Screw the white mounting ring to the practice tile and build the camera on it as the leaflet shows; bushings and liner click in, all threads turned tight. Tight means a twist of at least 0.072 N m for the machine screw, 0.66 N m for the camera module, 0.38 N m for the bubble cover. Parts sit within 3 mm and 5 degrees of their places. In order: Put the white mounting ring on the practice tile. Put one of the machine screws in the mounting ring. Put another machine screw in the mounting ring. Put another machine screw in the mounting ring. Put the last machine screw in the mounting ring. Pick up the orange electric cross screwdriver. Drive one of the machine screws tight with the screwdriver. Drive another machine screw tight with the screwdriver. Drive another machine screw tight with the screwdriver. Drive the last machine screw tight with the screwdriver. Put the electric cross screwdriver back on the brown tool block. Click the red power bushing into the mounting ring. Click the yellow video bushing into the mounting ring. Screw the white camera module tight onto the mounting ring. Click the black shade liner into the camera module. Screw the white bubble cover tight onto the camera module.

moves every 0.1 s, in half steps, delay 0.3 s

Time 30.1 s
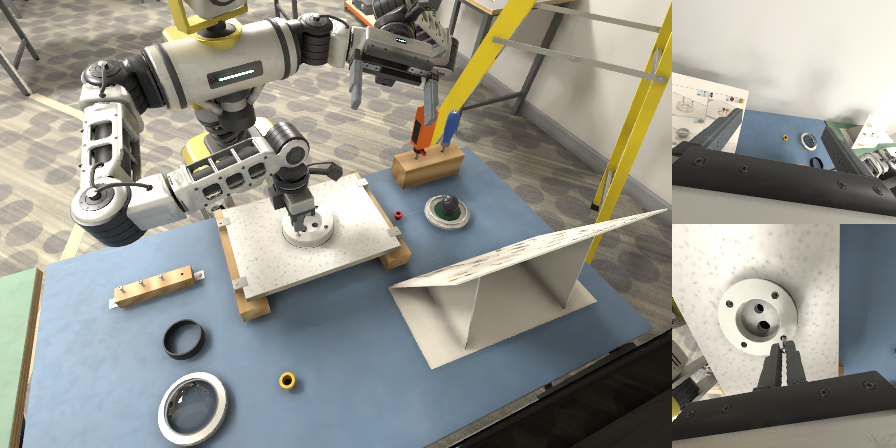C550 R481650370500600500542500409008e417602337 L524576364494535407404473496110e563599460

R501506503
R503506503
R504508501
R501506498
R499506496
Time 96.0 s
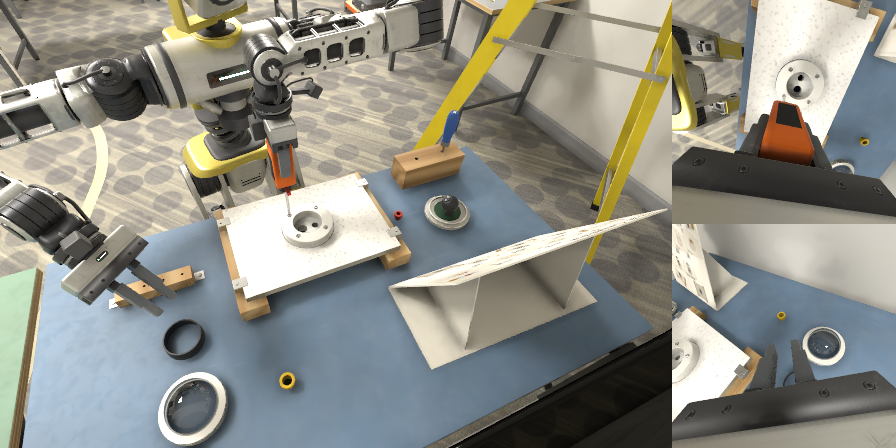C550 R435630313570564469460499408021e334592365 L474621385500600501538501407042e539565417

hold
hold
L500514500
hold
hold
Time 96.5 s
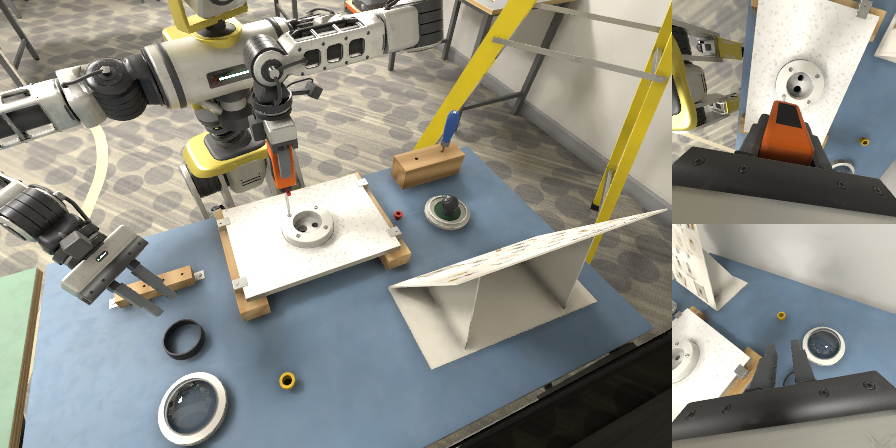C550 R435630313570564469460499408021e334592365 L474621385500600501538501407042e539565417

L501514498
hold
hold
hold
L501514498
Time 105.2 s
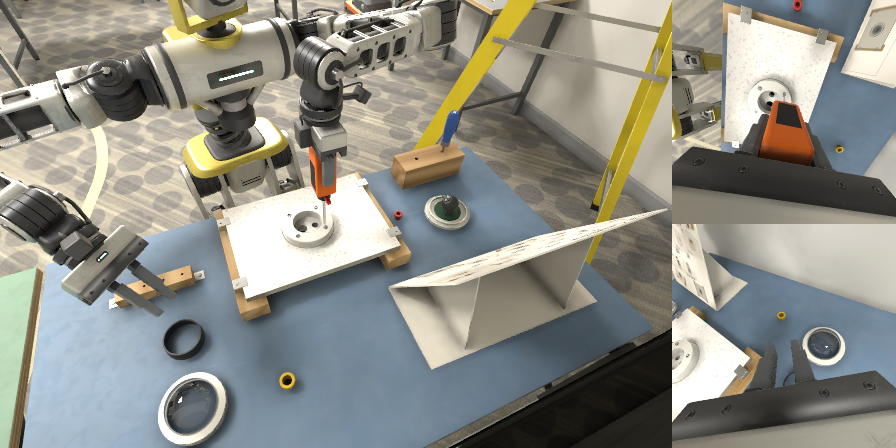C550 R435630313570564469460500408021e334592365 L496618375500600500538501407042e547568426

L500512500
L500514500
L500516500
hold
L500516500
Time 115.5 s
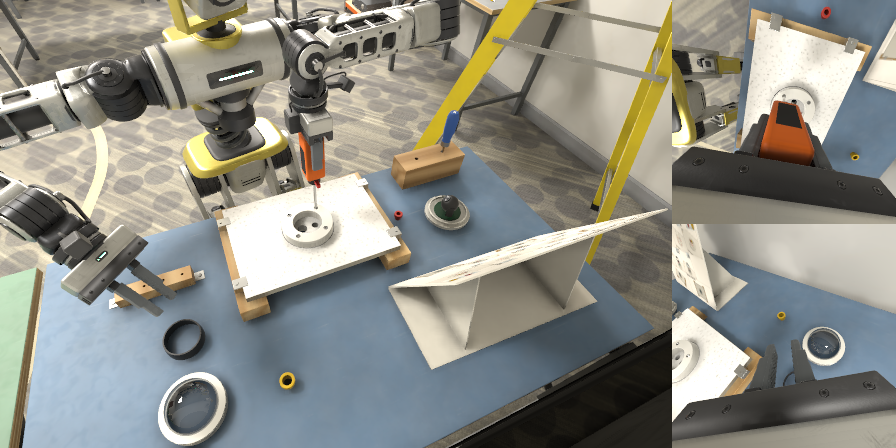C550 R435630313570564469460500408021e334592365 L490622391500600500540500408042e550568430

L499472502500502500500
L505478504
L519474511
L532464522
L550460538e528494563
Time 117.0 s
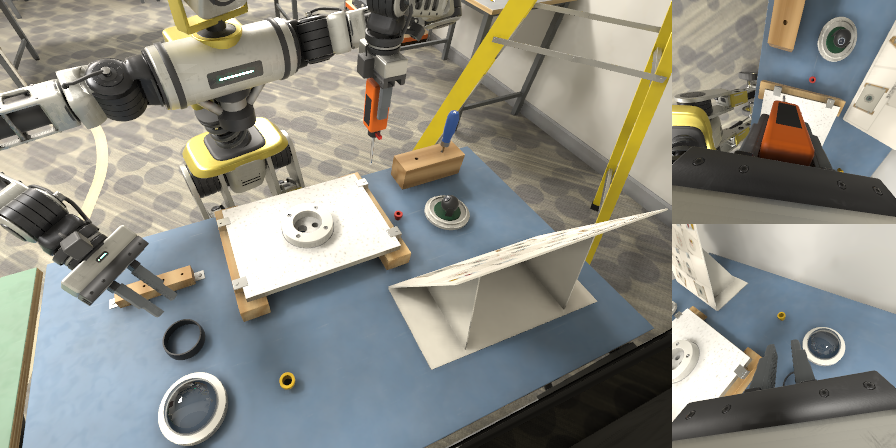C550 R435630313570564469460500408021e334592365 L524608415499600500538500408042e562576472

L581526557503502499500
L573528550
L561528544
L542522530
L525514518
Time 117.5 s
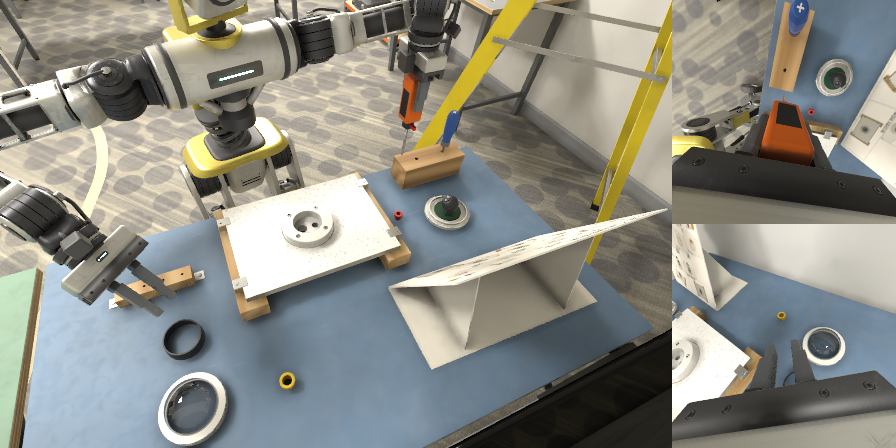C550 R435630313570564469460500408021e334592365 L548614432500600500538500407042e558588496

L512506507
hold
hold
hold
hold
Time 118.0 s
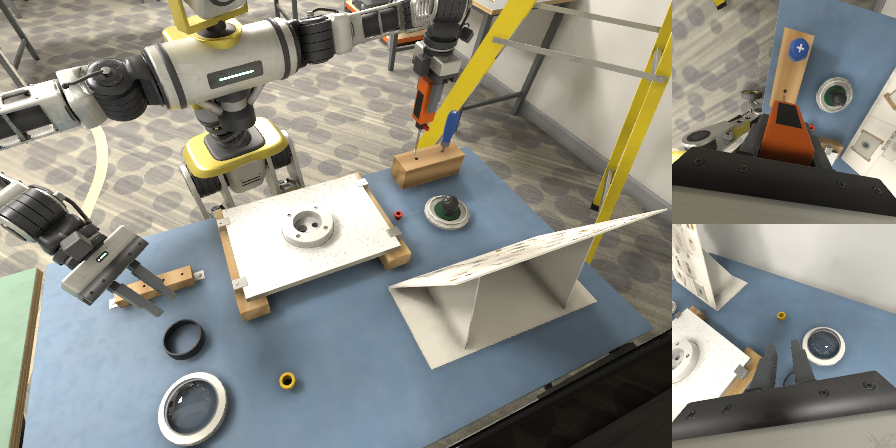C550 R435630313570564469460500408021e334592365 L556619438500600501538501407042e554591504

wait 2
L502500501
L505504504497500501500
L509510505
L509514505
L505516504
L502516501
L500512500
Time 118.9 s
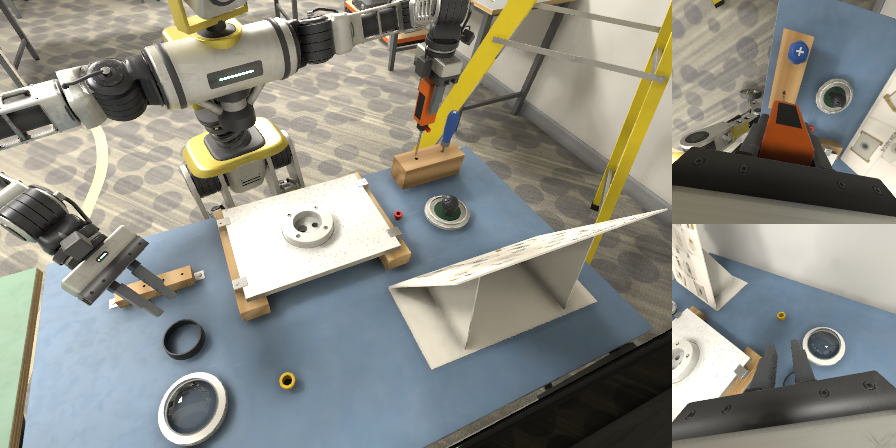C550 R435630313570564469460500408021e334592365 L557620439500600499538500407042e553592506

L500508500
hold
hold
hold
L498508499
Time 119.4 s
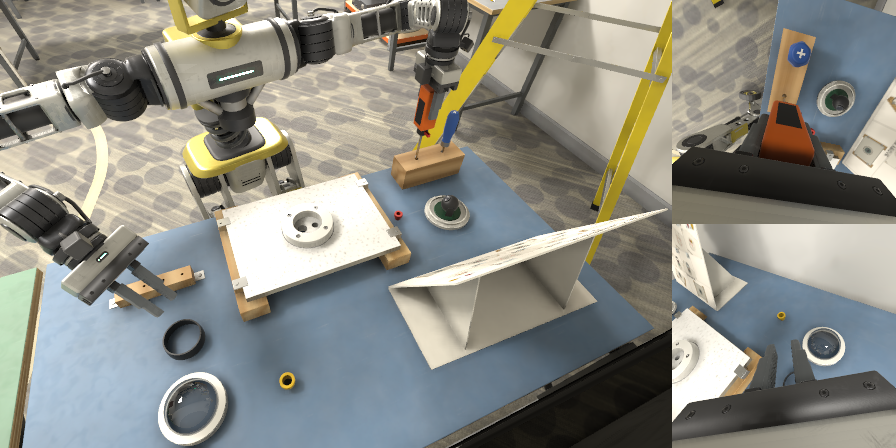C550 R435630313570564469460500408021e334592365 L558624439500600500538500407042e552593507

L498522499
L498538499
L498550499e491510512
Re500504500 L497548501e492512510
L497536501
L498520499
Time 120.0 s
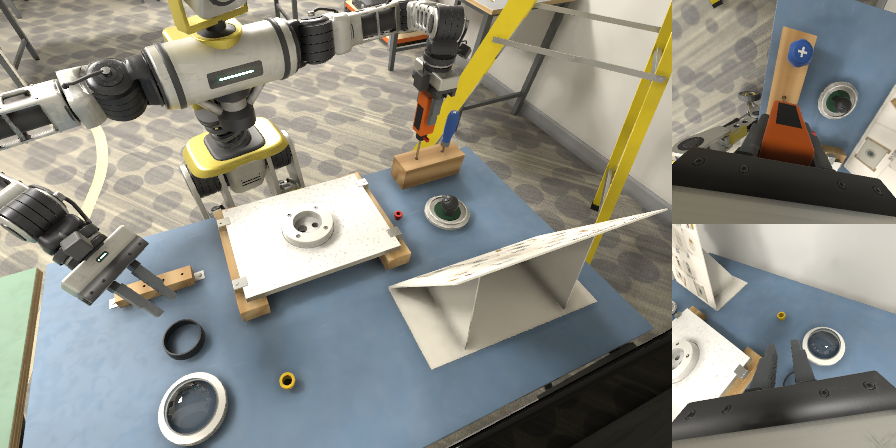C550 R435630313570564469460500408021e334592365 L558629439500600500538500407042e551593508

L498512499
hold
hold
hold
L498498499499500502528
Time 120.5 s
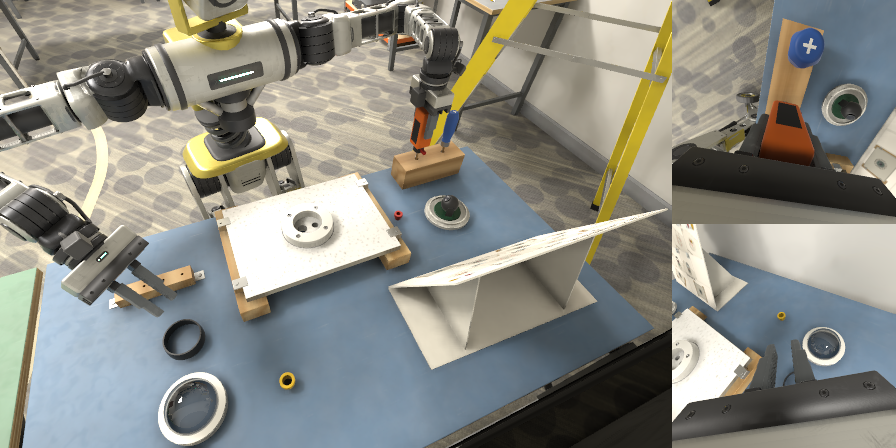C550 R435630313570564469460500408021e334593365 L558638439501600500538499407042e550594510

hold
hold
hold
hold
hold
L500488500
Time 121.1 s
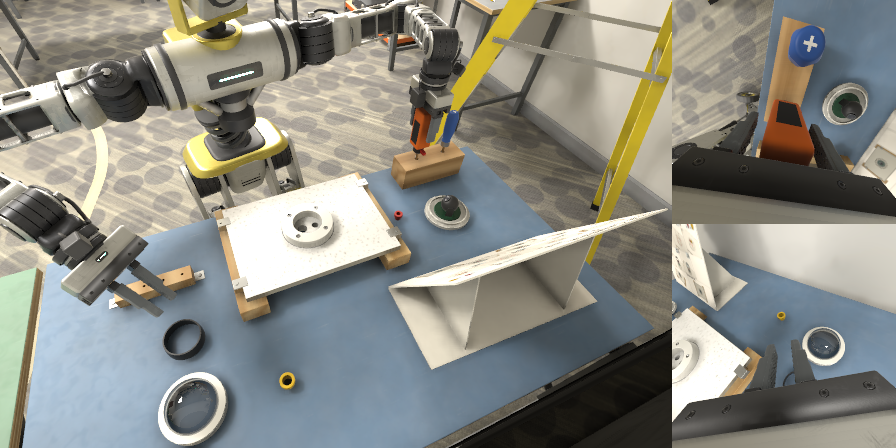C550 R435630313570564469460500408021e334593365 L558639439500600499538500407070e550594510

L500472500
L500446500
L498426499
L498416495500506500500
L495418490500512500494
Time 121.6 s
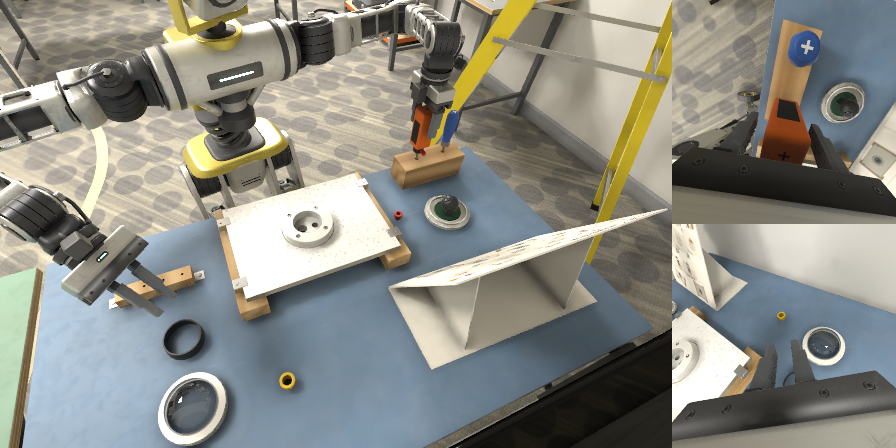C550 R435630313570564469460500408021e334593365 L558636439500600499538499407070e550594510

L492434482502518501500
L488450474502524501500
L485464465500528500494e517472459
L479476454500534500500e515466459
L476492444500538500495e515464452
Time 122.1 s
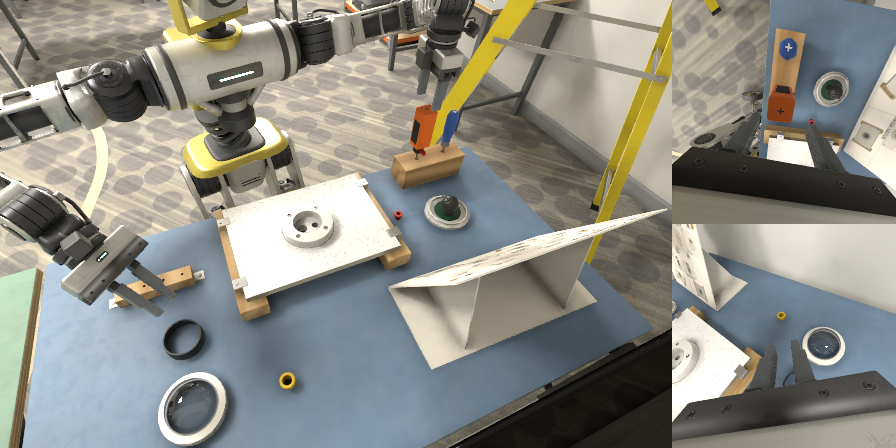C550 R435630313570564469460500408021e334593365 L557615437500600499530500405064e555591502

L473508439500538500500e515476452
L474524442500538500494e513484452
L475538446500538500500e511490457
L477548451500538500496
L480554456498538499500
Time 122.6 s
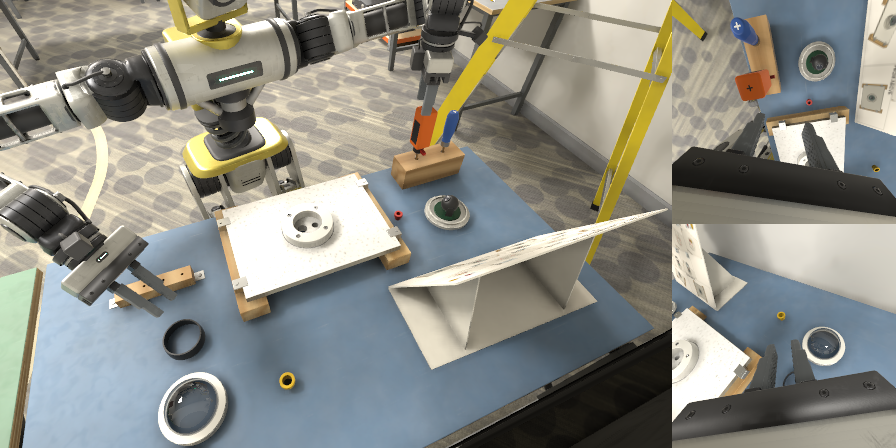C550 R435630313570564469460500408021e334592365 L550611422500600500494500400047e560583490

L484560462498538499500
L486564469499538502500
L489566472499538502500
L489568477500538500500
L490570481498538499500
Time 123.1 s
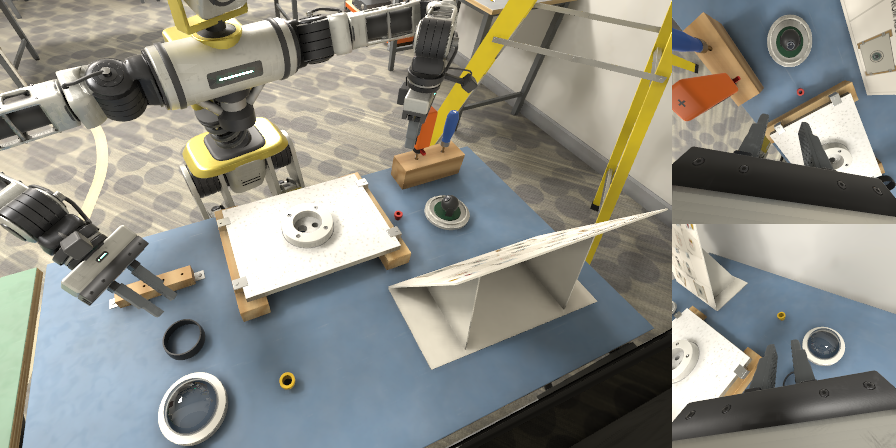C550 R435630313570564469460500408021e334592365 L545625410500600500459500409043e562582479

L493570485498538499500e503514486
L496572488500538500500e503512486
L496572488500538500500e502516482
L496570492500536500500e502518484
L498564495498534499500
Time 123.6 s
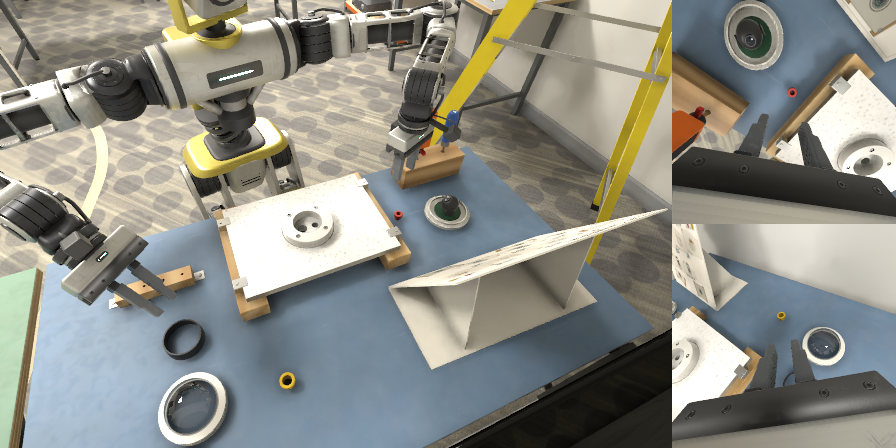C550 R435630313570564469460500408021e334592365 L542645404500600500429500430043e563587474

L497554497498528499500
L499536497500520500500
L501520498500510500500
hold
hold
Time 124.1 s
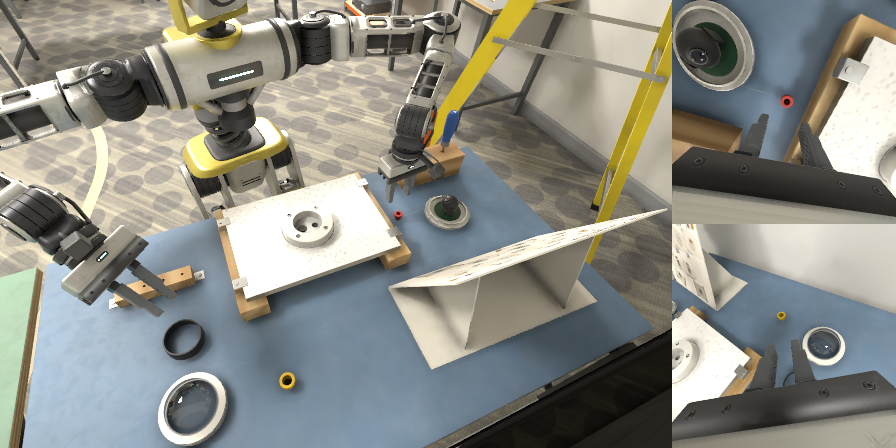C550 R435630313570564469460500408021e334592365 L541662403500600501411500455043e564591469

hold
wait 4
L501506496
L503514491
L504528489499502502500
L505536491
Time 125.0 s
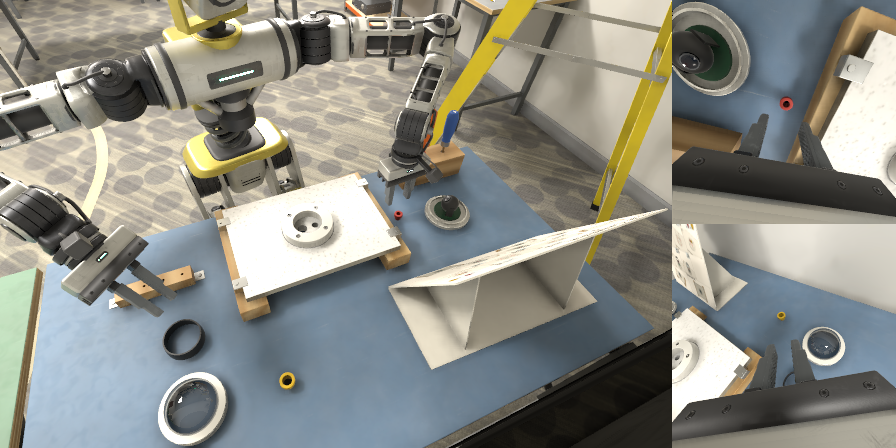C550 R435630313570564469460500408021e334592365 L541663403500600500410500457043e564592469

L504536495498500499500
L501532498
L501522498
L500512500
hold
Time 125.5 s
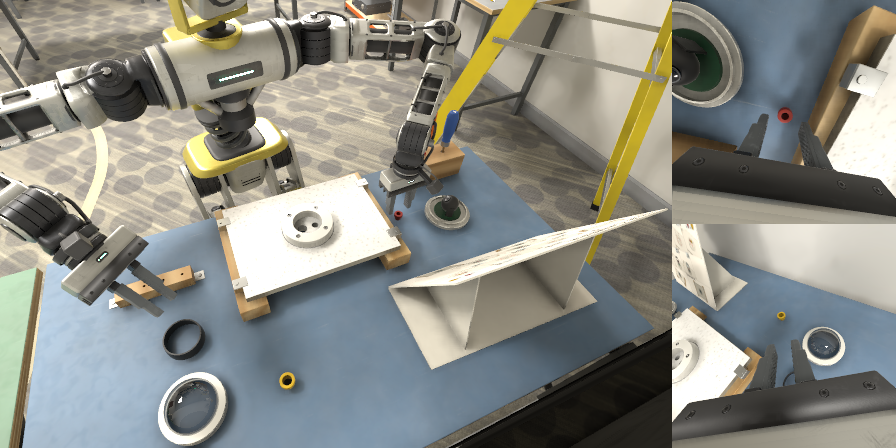C550 R435630313570564469460500408021e334592365 L543671400500600500409500458043e564595466

hold
L500500500500500500460
L500500500500500500460
L500500500500500500460
L500498500500500500480
